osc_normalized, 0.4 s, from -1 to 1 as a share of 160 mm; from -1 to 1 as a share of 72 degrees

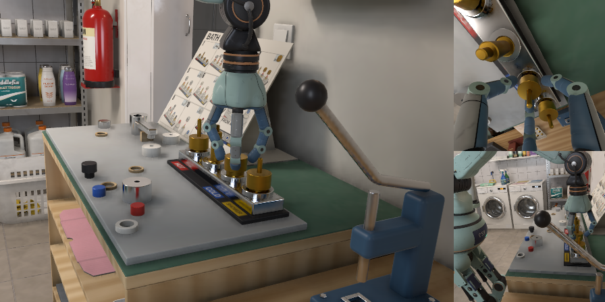R 601 -179 81, 1 0 -100, 52 -85 1, 46, tips 0 -31 146, 27 15 146, -26 16 146. Base. Camera 239 -889 325, 42 86 -28, 91 -42 5

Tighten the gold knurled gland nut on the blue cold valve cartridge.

[0.000, 0.000, 0.000, -0.006, 0.002, 0.668, 0.36, 0.000, 0.000, 0.000, 0.000, 0.000, 0.000, 0.000, 0.000, 0.000, 0.000, 0.000, 0.000]
